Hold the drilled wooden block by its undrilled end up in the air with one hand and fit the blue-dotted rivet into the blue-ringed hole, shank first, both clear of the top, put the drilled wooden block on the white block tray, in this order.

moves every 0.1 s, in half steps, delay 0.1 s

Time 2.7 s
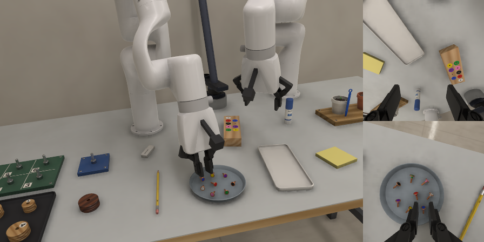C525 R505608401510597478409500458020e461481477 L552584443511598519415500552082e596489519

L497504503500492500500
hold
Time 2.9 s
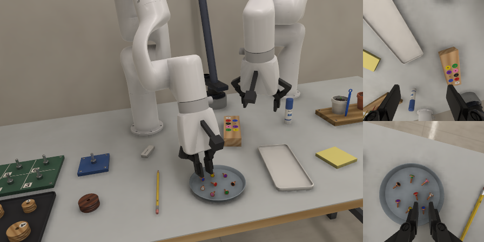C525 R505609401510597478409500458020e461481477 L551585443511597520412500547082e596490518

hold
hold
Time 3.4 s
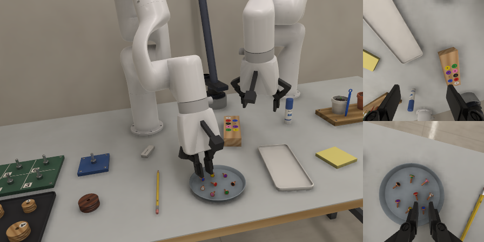C525 R505609401510597478409500458020e461481476 L551585443510597520412500547082e596489518

R501522498
R500524500
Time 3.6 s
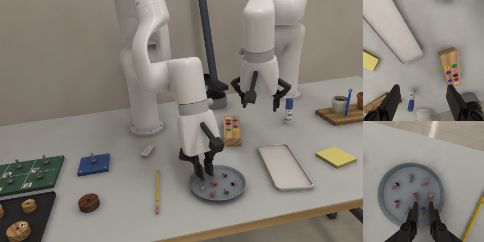C525 R505610401510597478409500458020e461481474 L551585443510597520412500547082e596489518

R500522500500498500500
R500516500
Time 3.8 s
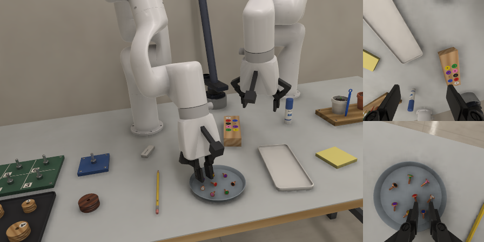C525 R505614401510597478409500458020e461482470 L551585443510597520412500547082e596489518

R498510499500500500481
hold
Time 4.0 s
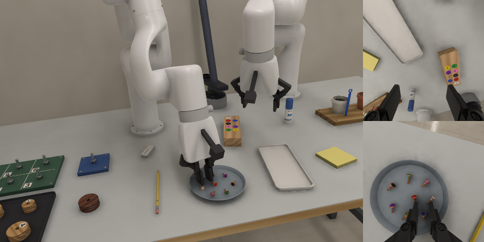C525 R505615401510597478410500457020e461483469 L551585443510597520412500547082e596489518

R500500500
hold
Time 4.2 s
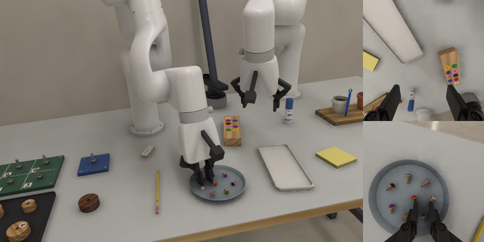C525 R505615401510597478409500458018e461483468 L551585443510597520412500547082e596489518

hold
hold
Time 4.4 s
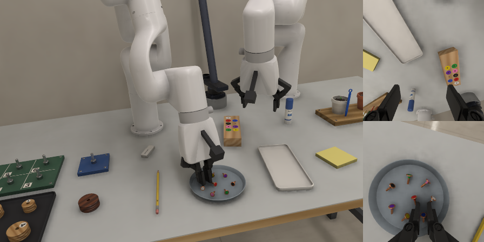C525 R505615401510597478409500458012e461483468 L551585443510597520412500547082e596489518

hold
hold
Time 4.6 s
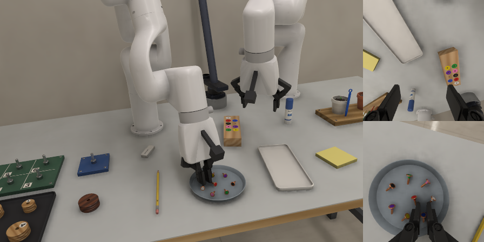C525 R505615401510597478409500458011e461483468 L551585443510597520412500547082e596489518

hold
hold
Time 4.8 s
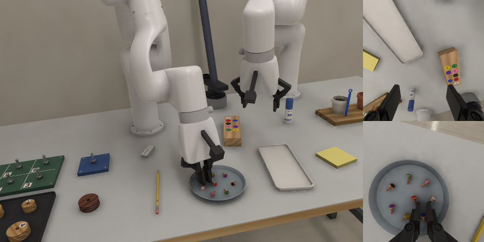C525 R505615401510597478409500458011e461483469 L551585443510597520412500547082e596489518

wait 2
R500498500
R500490500
R503478497498498499500
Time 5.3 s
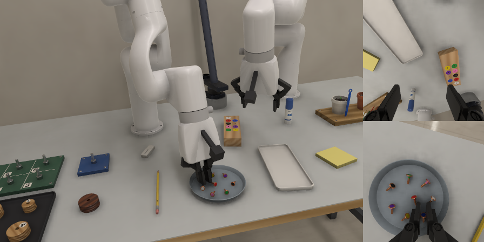C525 R505615401510597478409500457011e461483469 L551585443510597520412500547082e596489518

R517452484495490496500
R534428466489480493500 L498502501500498500500
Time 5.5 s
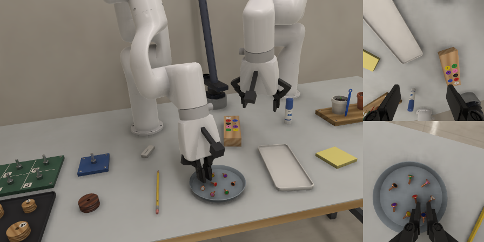C525 R506610400512597477411500455011e461482473 L551585443510597520412500547082e596489518

R559416442483466487500 L484508506500492500500
R578418428478456482500 L465520515502482499500
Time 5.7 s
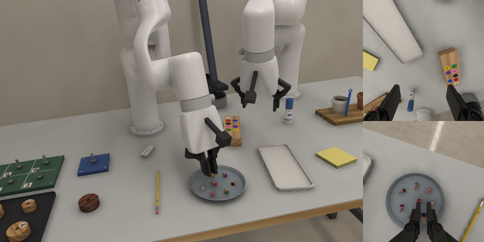C525 R510604396516595475414501449011e461481476 L551585444510597520411500546082e596489518

R587422416477450477500e481508462 L436540528504468499500
R589430416478448475500 L418560536504456499500
